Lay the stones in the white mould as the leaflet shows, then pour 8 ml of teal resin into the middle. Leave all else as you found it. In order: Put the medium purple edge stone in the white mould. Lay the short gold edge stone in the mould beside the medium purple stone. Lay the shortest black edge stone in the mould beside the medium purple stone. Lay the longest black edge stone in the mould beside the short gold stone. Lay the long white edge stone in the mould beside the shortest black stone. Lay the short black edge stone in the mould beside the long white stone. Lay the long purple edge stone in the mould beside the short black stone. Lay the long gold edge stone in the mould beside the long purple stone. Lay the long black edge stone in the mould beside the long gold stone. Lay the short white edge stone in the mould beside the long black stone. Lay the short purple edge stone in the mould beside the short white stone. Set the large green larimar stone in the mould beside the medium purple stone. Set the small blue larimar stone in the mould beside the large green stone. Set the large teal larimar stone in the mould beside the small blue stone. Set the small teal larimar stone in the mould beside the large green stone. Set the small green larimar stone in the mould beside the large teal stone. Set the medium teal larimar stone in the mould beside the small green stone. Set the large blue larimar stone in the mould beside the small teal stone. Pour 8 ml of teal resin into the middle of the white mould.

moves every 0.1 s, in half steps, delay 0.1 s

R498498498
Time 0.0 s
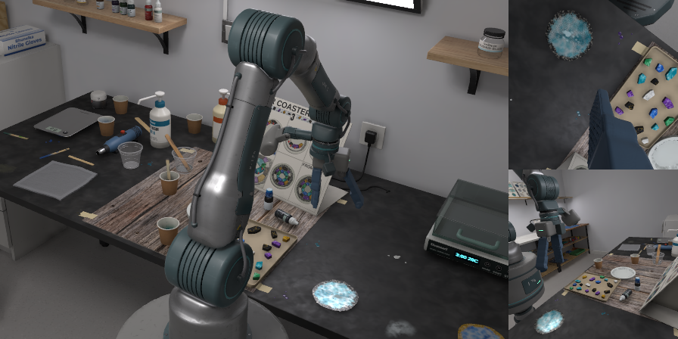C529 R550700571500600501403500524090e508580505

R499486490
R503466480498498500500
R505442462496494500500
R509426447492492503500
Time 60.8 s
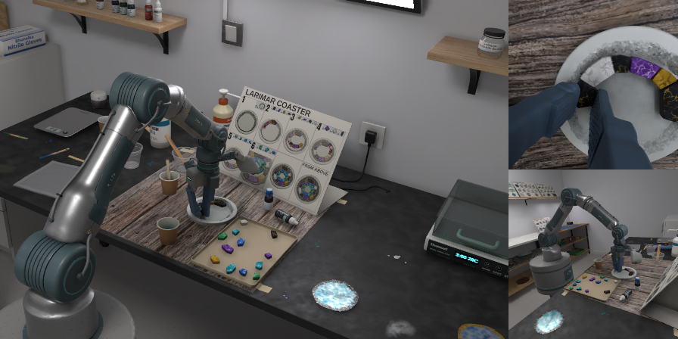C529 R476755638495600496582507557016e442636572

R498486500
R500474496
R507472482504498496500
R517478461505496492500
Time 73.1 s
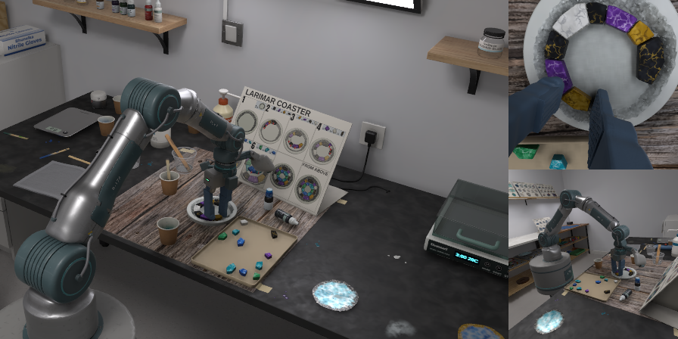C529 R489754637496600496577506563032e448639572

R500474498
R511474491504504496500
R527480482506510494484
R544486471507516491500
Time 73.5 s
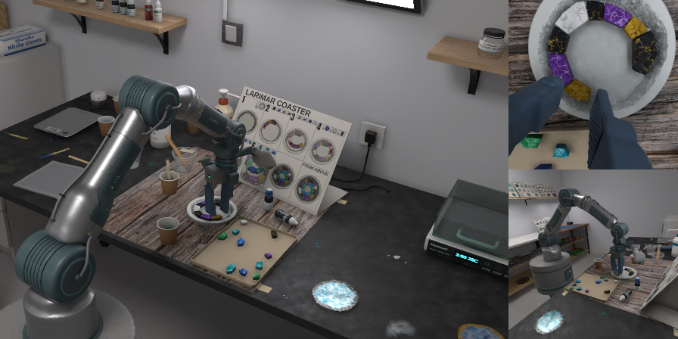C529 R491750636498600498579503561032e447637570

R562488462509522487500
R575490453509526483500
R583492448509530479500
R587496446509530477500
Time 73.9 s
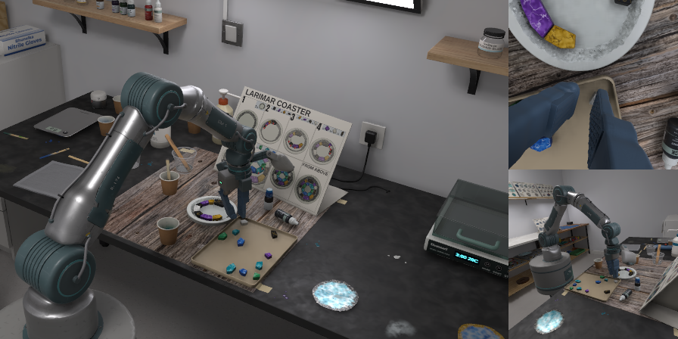C529 R505749627508600504588491546016e450633563

R587500446509530477500
R577504453507528480500
R563506460505522484500
R546506469503516486500
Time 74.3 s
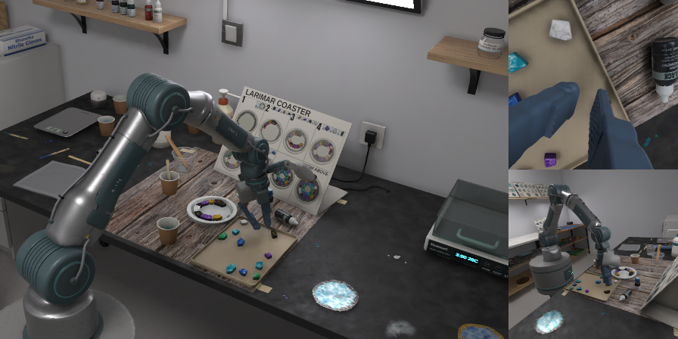C529 R523749616523597507594476526016e454631557

R535504478501512490500
R521504487499508492500
R511504491500506496500
R502500496500502498500
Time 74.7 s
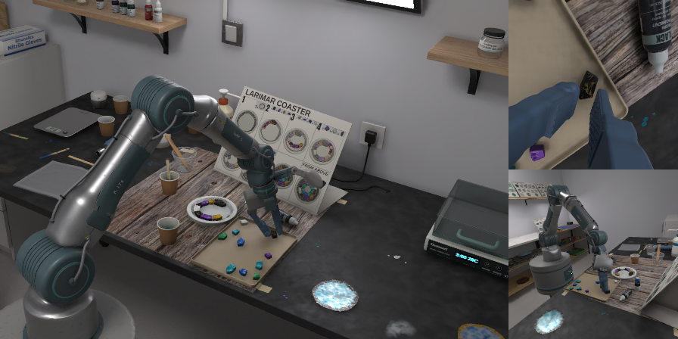C529 R530751612530595506594470518016e456632556

hold
hold
hold
R502506504
R505514508500502500500
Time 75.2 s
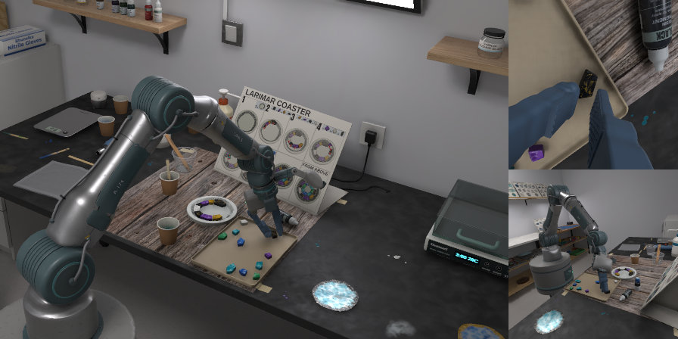C529 R531751612530595505594469517016e457632556

R502516506
R500512500
R498508498
hold
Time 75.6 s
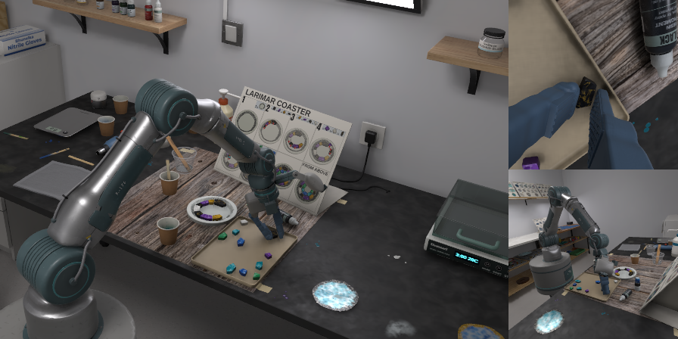C529 R532755613530595505594469516016e458634558

R498500498
R498500498500500498495
hold
hold
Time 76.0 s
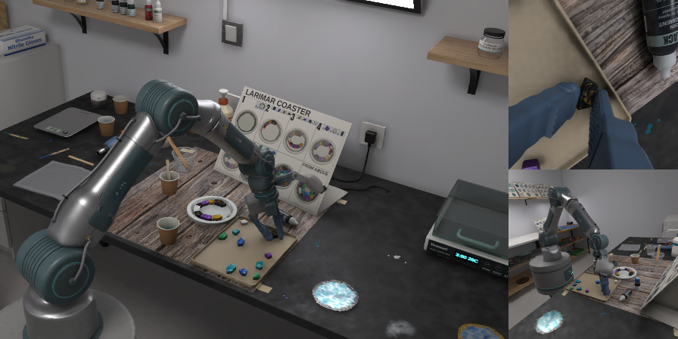C529 R532755613531595505594469516015e458635558

hold
R498496498
R498484498
R496470500500498500500
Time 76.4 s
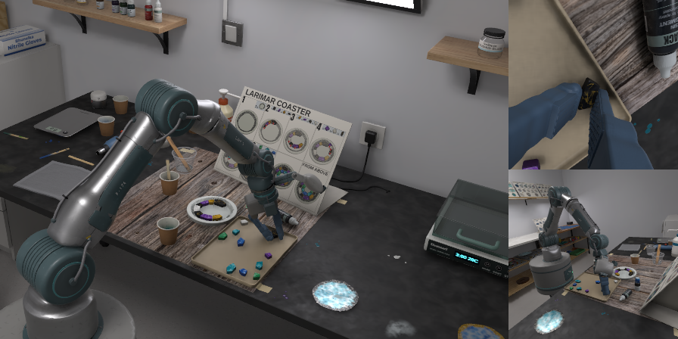C529 R532755613531595505594469516014e458635558

R490470505500488502500
R483482511500474504500
R471488518498456506500
R462490525497440508500
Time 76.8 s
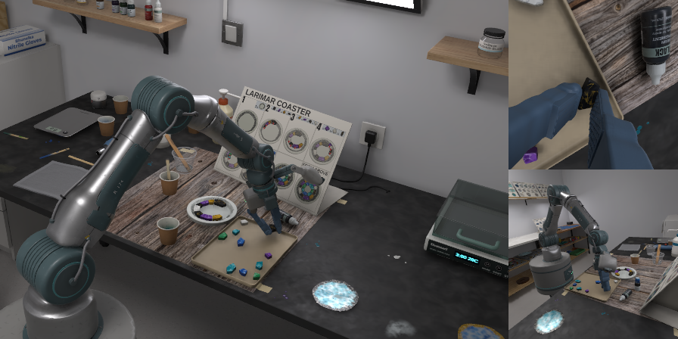C529 R529751615528596509591471530014e457632556

R454490529497426510500
R450490533495416510500
R446490536493412511500
R444494538491412509500
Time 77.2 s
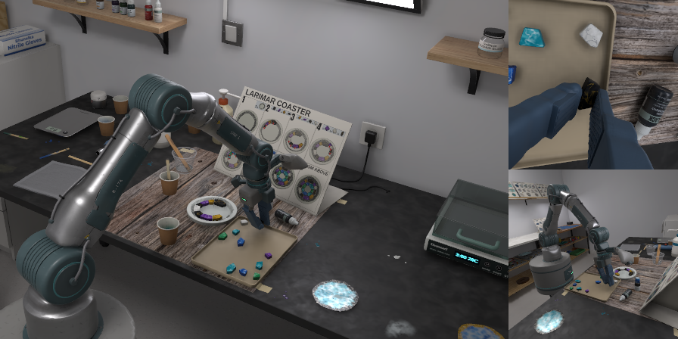C529 R519749622515598516561478576014e455631556

R444496538490412507500
R444498536490412507500
R446500534490414505500
R446500534490414501500
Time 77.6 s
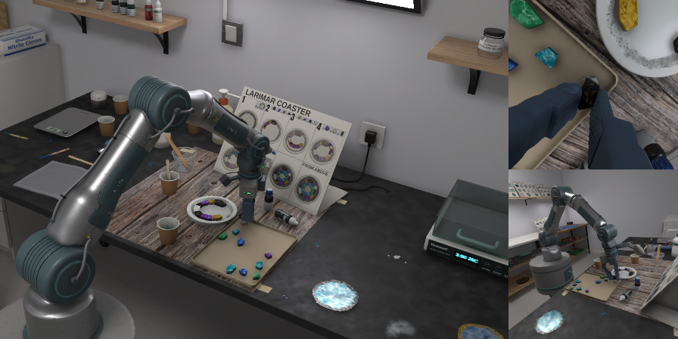C529 R508749630501599512501488599014e454634561

R446502536490412497500
R446504536490414497500
R454506529490424497500
R462506525494436494500
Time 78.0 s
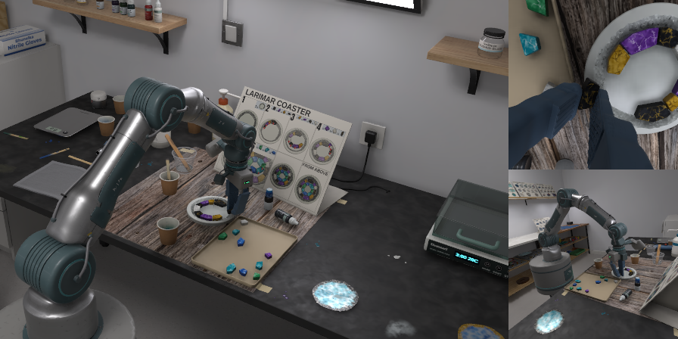C529 R496750638498600503440497580014e451637568

R469502518496452496500
R477502512498466498500
R486502507500480498500
R490502505500490498500
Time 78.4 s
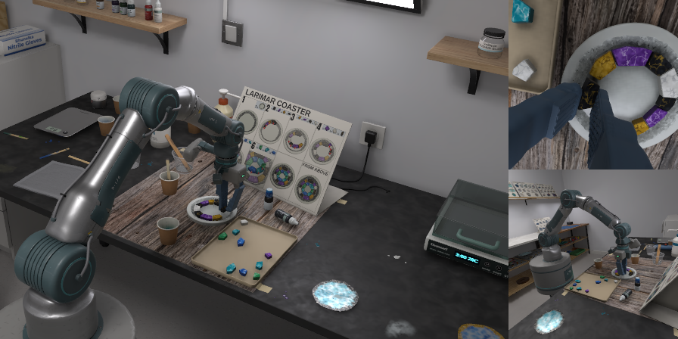C529 R491752642501600500417501555014e447639572

hold
R498498498500498500500
hold
hold
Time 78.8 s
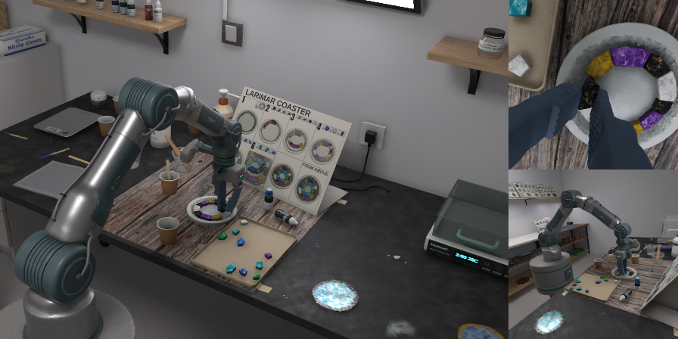C529 R490752642501600500415501553014e446639572

R498498498493496490500
R498500498489492483500
hold
R498500498498498496500
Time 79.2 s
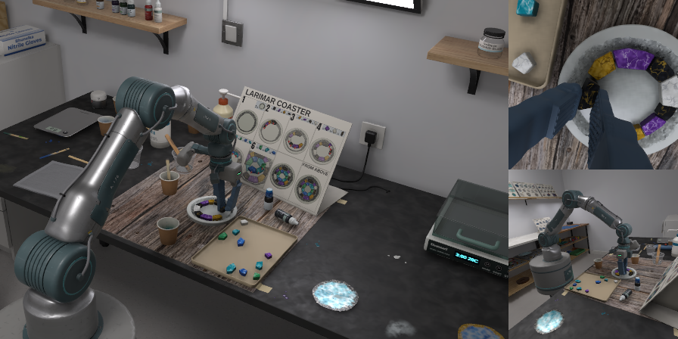C529 R490753642508600495414510549014e445640574

R500504498
R498508498
R498508498
R498506498
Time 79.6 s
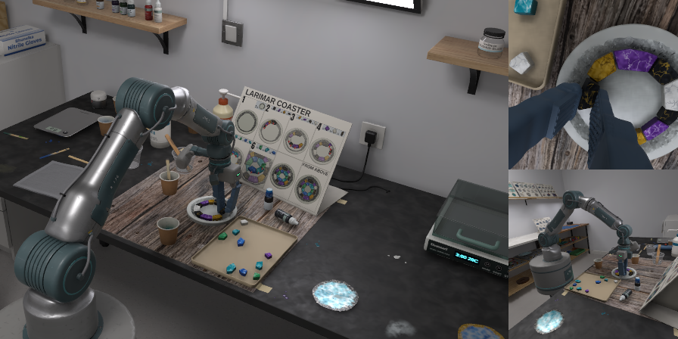C529 R490754642509599494413511549014e444640575

R498504498
R498502500500500500514
R498498500500500500503
R498496500
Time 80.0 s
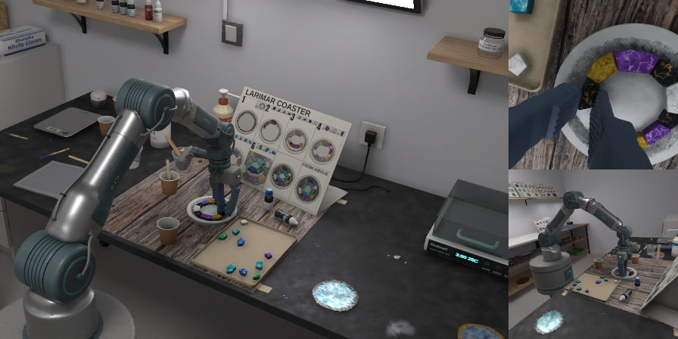C529 R490756642509599494413511549015e445641575

R498486498
R502474496502502498500
R517468487506516500500
R539470477510532499500
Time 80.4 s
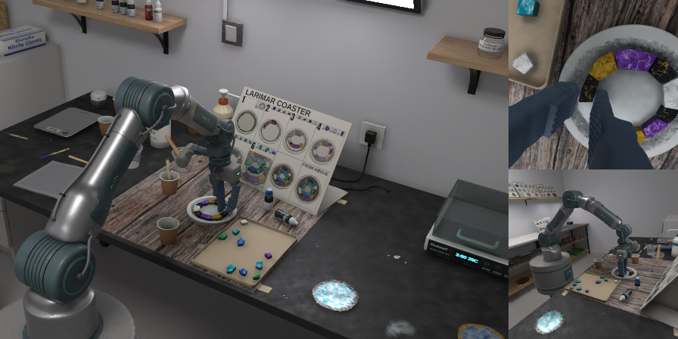C529 R491752642509599495414511551017e444640574

R564476464516550499500
R577480455520562497500
R571490457518556495500
R554500468512544493500
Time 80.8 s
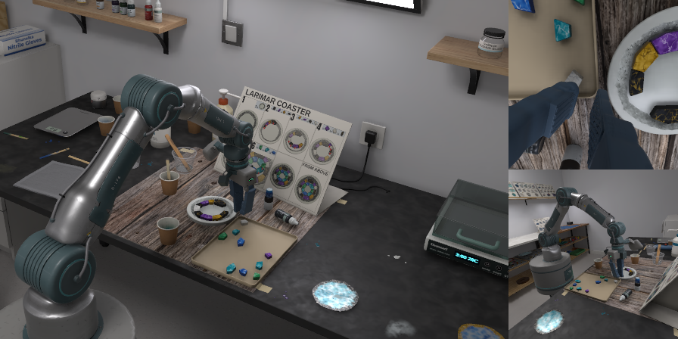C529 R505748634510599504441503580017e449635567

R533506482508528493500
R517506489504514496500
R506502494502506498500
hold
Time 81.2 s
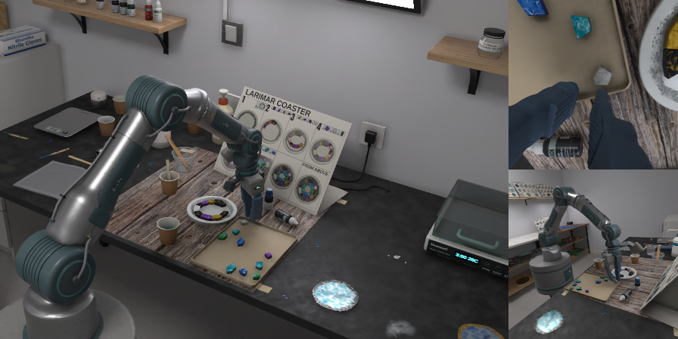C529 R512749630514599507457500590017e452635563

hold
hold
R490506495
R483514489500498498500
R487514491
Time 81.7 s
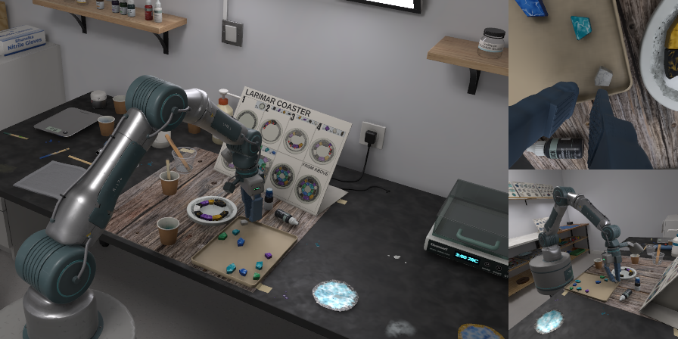C529 R511750630514599507457500590017e452634563

R496508496
hold
hold
R498502494
R497500490
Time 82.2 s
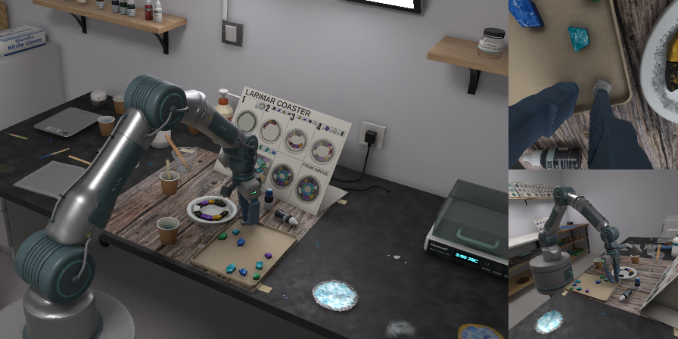C529 R510752629515599507456500590017e452634563

R495500484
R495502482
R493502480
R493502480
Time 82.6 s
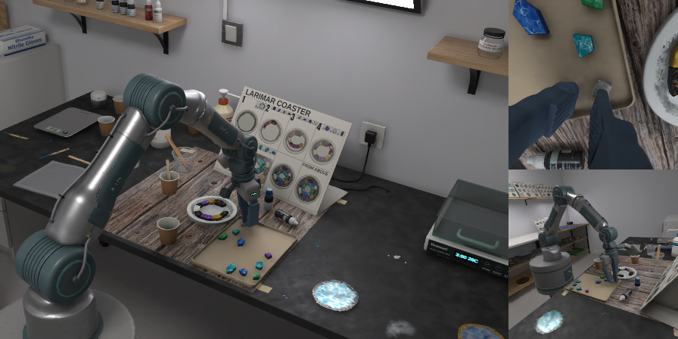C529 R510752627515599507456500590017e451633562

R495502486
R497500492
R498494496
R496486498500500502500
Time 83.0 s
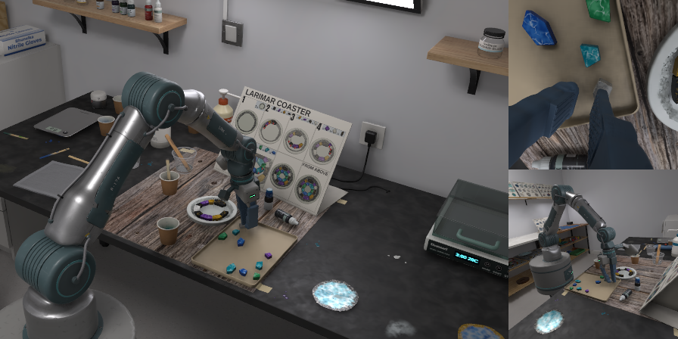C529 R509752624515599507456500590017e451632561

R494484500507500508500
R492488503513500515500
R488494503520500525500
R486496505526498530500
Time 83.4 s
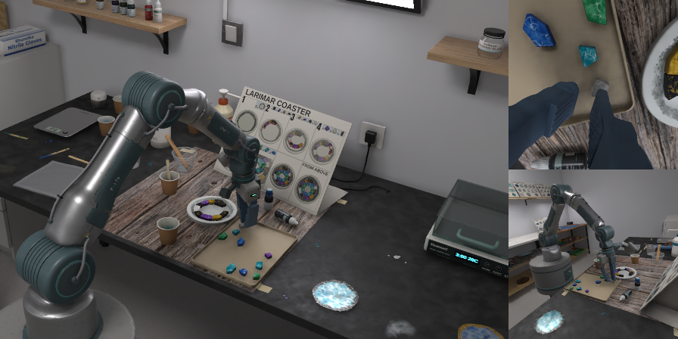C529 R508751624509599511456494590017e452631559

R486496505524498528500
R488498505520498523500
R492498505513498513500
R496500500507498508500
